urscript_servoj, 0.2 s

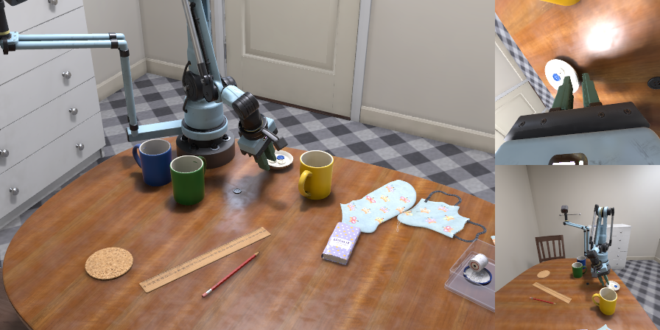R joints -18 0 157 23 98 163, 136 130 35, -24 32 -91, 55 -73 -41, 21. Camera 1400 -279 879, -81 23 -54, 28 96 -1
servoj([-0.3108, -0.0034, 2.7375, 0.3980, 1.7046, 2.8370])
rq_move(197)

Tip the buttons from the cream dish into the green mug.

servoj([-0.3358, 0.0924, 2.8461, 0.4014, 1.6948, 2.8596])
